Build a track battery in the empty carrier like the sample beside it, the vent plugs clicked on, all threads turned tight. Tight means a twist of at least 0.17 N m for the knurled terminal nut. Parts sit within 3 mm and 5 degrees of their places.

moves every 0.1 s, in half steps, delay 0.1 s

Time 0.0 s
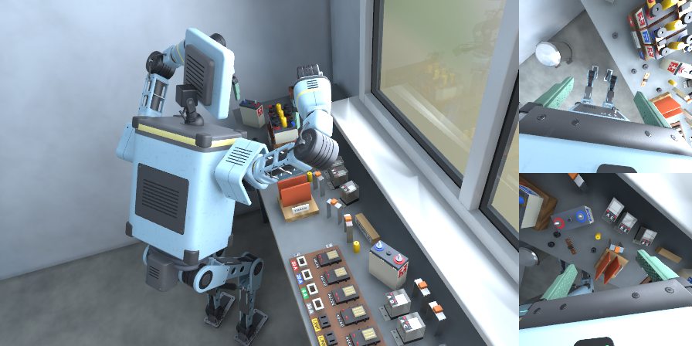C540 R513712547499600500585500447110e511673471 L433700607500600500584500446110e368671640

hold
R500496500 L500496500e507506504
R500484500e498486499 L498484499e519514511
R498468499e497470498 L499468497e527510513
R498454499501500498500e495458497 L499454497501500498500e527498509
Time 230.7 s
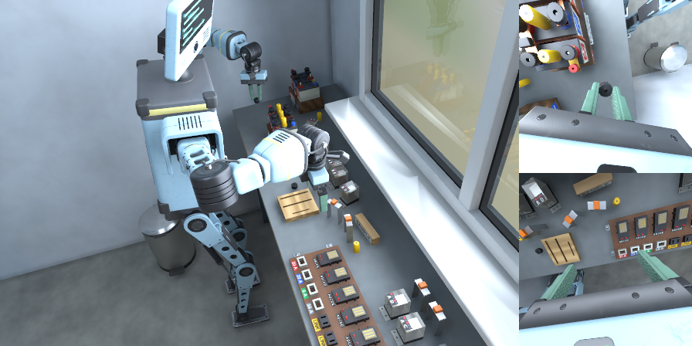C540 R508716468499600501522501403110e448651421 L463729652497599489401498511024e401667700

L593482592503436495500e526482494
L597490588503436495500
L601494585501436494500
L603498582500434496500
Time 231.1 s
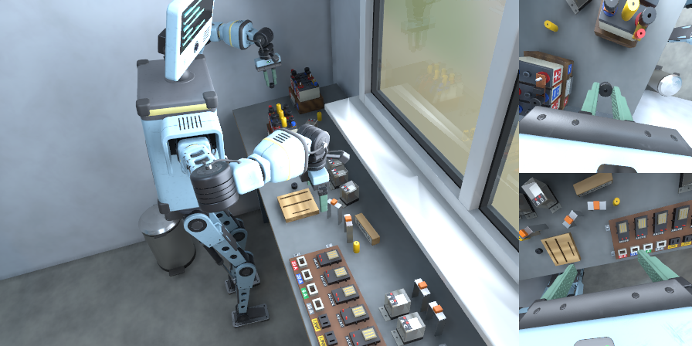C540 R508716468499600501522501403110e448651421 L483725671504599490407500464024e408664698

L607500579499434495500
L609506576497436494500e578490473
L608512573497438494500
L607516568497438494500
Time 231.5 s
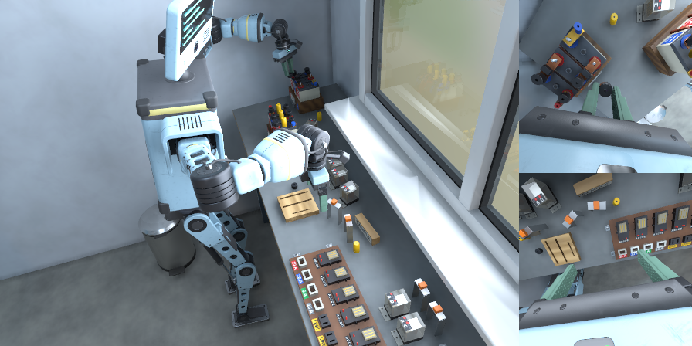C540 R508716468499600501522501403110e448650421 L503725686511599491430501428024e420663695

L597524560497444494500
L572522543497458494500
L545518526499474495500
L521510512499486497500
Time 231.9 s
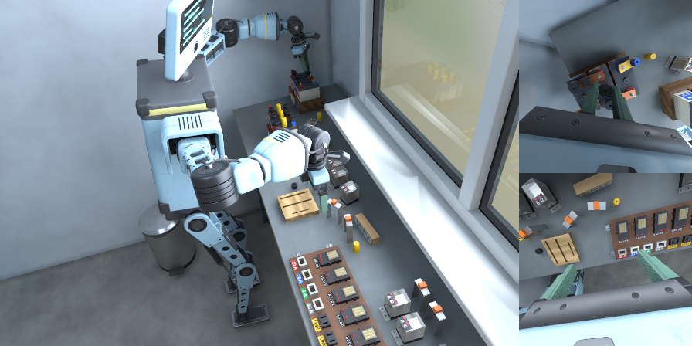C540 R509716468499600501522501403110e448650421 L524729699518598493466500406024e439667685

hold
hold
L501502498
hold
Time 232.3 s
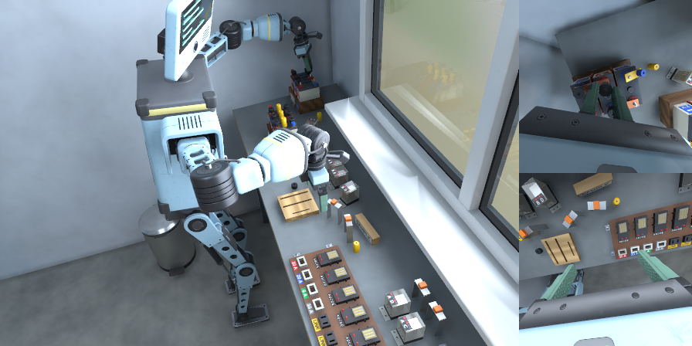C540 R508716468499600501522501403110e448650421 L525730700519598494470500405024e440667684

hold
hold
L500502500
L500508500
L499514502
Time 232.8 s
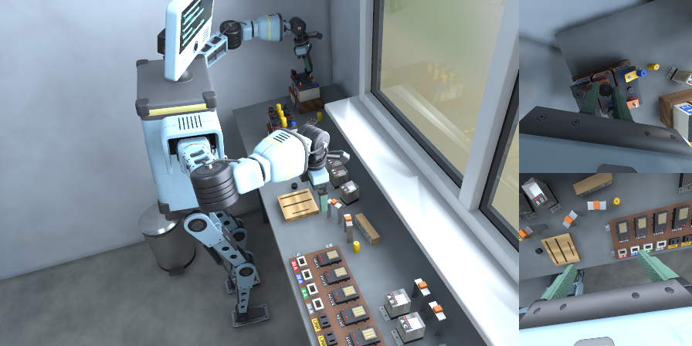C540 R508716468499600501522501403110e448650421 L525730699519598494470500405024e440667684

L499518502
L501518503
L500518500
L501514498
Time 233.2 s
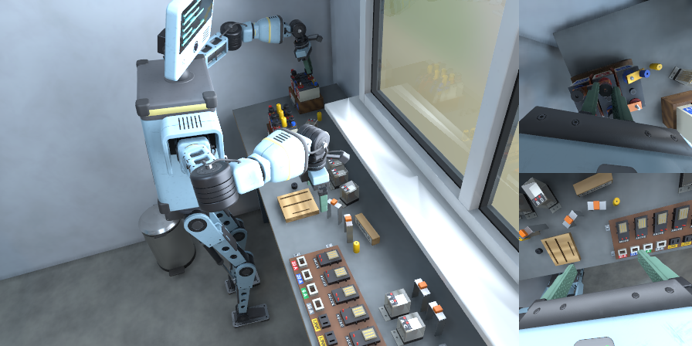C540 R508716468499600501522501403110e448650421 L525734700519598494470500405024e441669684

L500510500
hold
hold
L500502500500500500510
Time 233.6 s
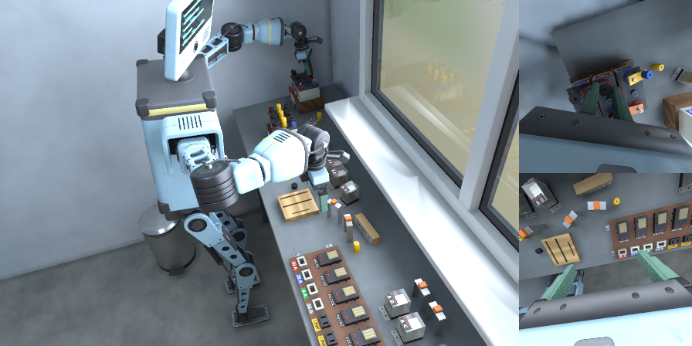C540 R508716468499600501522501403110e448650421 L525736700519598494470500405024e441670684

L500502500500500500508
hold
hold
L500498500501500505500
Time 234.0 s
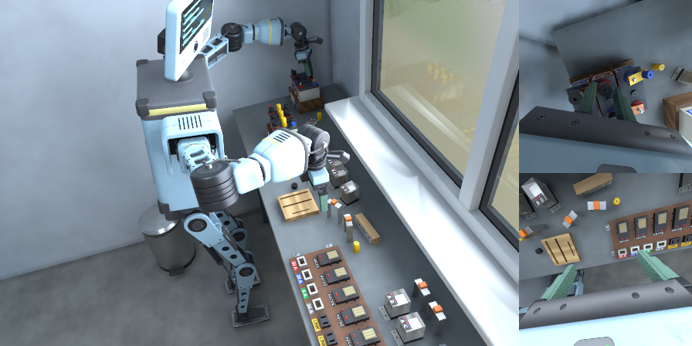C540 R509716468499600501522501403110e448650421 L525736700519598493470500405032e441670684

L502498501504500514500
L503500499506500522500
L503500499510500527500
L501500498508502523500
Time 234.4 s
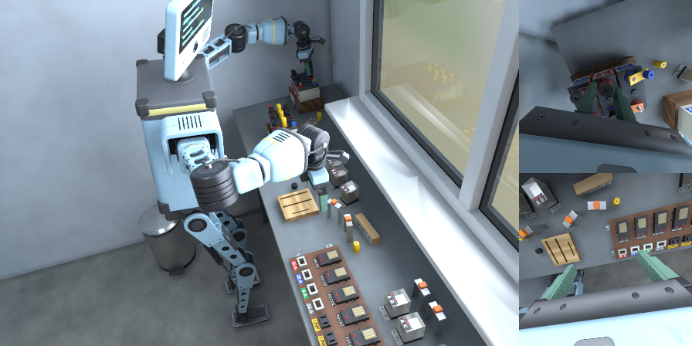C540 R508716468499600501522501403110e448650421 L526736700507600497470499405032e450671676

hold
hold
hold
L500500500500498500468
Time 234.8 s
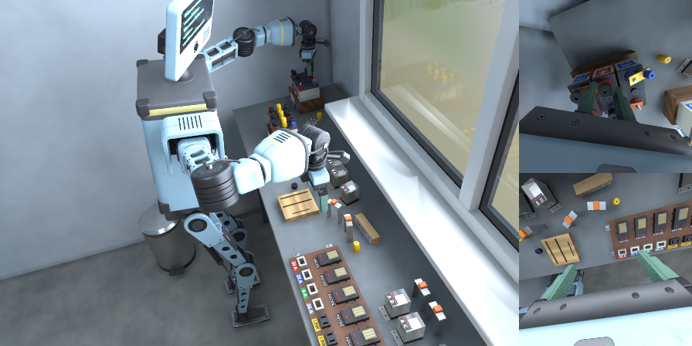C540 R508716468499600501522501403110e448650421 L526736700500600499469499405032e454673673

hold
hold
hold
hold
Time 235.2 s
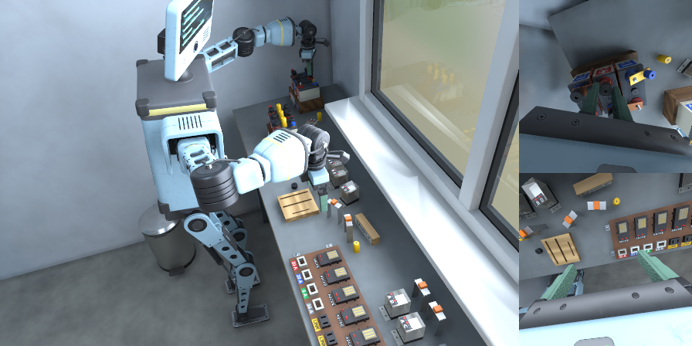C540 R508716468499600501522501403110e448650421 L526736700500600499470499405024e454673672

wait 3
L501502498
hold
hold
L501504498500548500500
L501504498500594500500
L501504498500612500500
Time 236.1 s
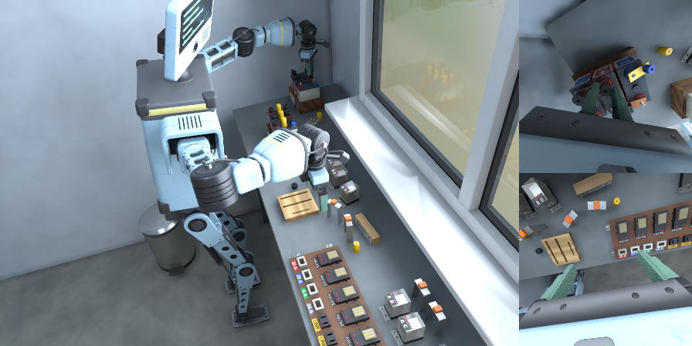C540 R508716468499600501522501403110e448650421 L525736700500600500448499414024e454673673

L501504498500614500500
L503504499500614500500
L503504499500614500500
L503504499498614499500
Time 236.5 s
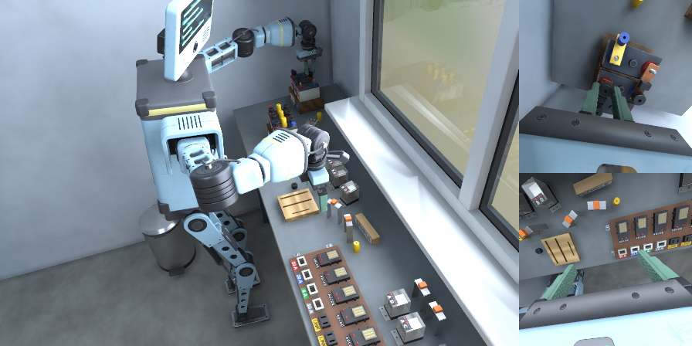C540 R508716468499600501522501403110e448650421 L525736699500600500400500491024e454674673

L503504499498616499500
L503504499500614500500
L503504499500616500500
L503504499498614499500
